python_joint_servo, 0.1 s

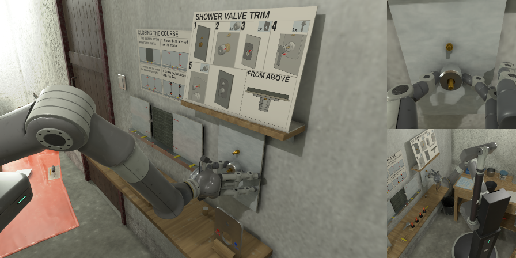R joints 13 62 32 101 -22 -67 106, 787 301 272, 75 66 0, 66 -74 -10, 40, tips 0 -34 176, 30 103 174, 0 30 178, -30 95 177. Torso joints 805. Base. Camera 665 -517 749, -2 93 -37, 100 2 0
arm.servo_j([0.222, 1.076, 0.554, 1.769, -0.392, -1.162, 1.844])
arm.gripper.move(0.040)
arm.move_thumb(0.000, -0.034, 0.176)
arm.move_index(0.030, 0.103, 0.174)
arm.move_middle(0.000, 0.030, 0.178)
arm.move_ring(-0.030, 0.095, 0.177)
torso.move(0.805)
base.move(0.000, 0.000, 0.000)

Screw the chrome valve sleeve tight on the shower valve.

arm.servo_j([0.241, 1.089, 0.575, 1.767, -0.409, -1.149, 1.920])
arm.gripper.move(0.025)
arm.move_thumb(0.000, -0.012, 0.169)
arm.move_index(0.030, 0.108, 0.170)
arm.move_middle(0.000, -0.002, 0.166)
arm.move_ring(-0.030, 0.094, 0.177)
